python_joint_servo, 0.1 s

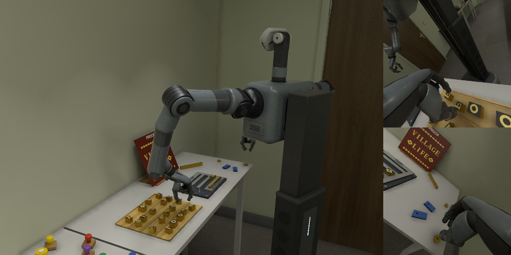R joints 16 91 -63 120 17 -18 60, 458 -313 926, 2 0 -100, 92 40 2, 16, tips 17 31 124, 25 63 125, 6 63 125, -13 41 67. L joints 30 102 -95 106 -33 46 33, 242 368 893, 0 -4 -100, 30 95 -4, 21, tips 17 -21 124, 26 -72 125, 6 -44 75, -13 -40 67. Torso joints 790. Base. Camera -853 1256 1613, 73 -62 -27, -64 -77 2
right.servo_j([0.282, 1.592, -1.106, 2.089, 0.305, -0.306, 1.045])
right.gripper.move(0.016)
right.move_thumb(0.017, 0.031, 0.124)
right.move_index(0.025, 0.063, 0.125)
right.move_middle(0.006, 0.063, 0.125)
right.move_ring(-0.013, 0.041, 0.067)
left.servo_j([0.529, 1.785, -1.658, 1.844, -0.574, 0.808, 0.573])
left.gripper.move(0.021)
left.move_thumb(0.017, -0.021, 0.124)
left.move_index(0.026, -0.072, 0.125)
left.move_middle(0.006, -0.044, 0.075)
left.move_ring(-0.013, -0.040, 0.067)
torso.move(0.790)
base.move(0.000, 0.000, 0.000)

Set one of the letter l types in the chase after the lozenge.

right.move_ring(-0.013, 0.040, 0.066)
left.servo_j([0.545, 1.775, -1.651, 1.736, -0.745, 0.981, 0.428])
left.move_index(0.025, -0.072, 0.125)
